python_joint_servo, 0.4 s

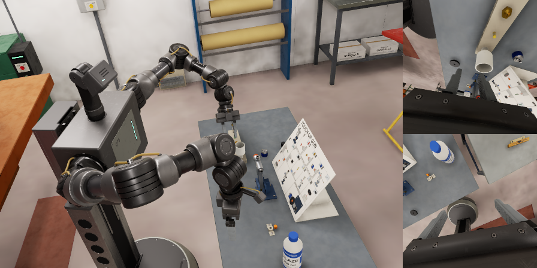R joints 125 27 -121 94 -75 30 152, 553 -258 1075, 0 0 -100, 0 -100 0, 110. L joints 101 75 -122 106 -44 20 53, 455 406 877, 15 -53 -84, 95 33 -3, 38. Torso joints 713. Base. Camera 681 -961 1967, -21 77 -61, 98 17 -12
right.servo_j([2.190, 0.479, -2.113, 1.641, -1.305, 0.524, 2.653])
right.gripper.move(0.110)
left.servo_j([1.764, 1.306, -2.124, 1.846, -0.773, 0.351, 0.926])
left.gripper.move(0.038)
torso.move(0.713)
base.move(0.000, 0.000, 0.000)

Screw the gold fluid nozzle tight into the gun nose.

left.servo_j([1.801, 1.247, -2.162, 1.815, -0.924, 0.228, 0.681])
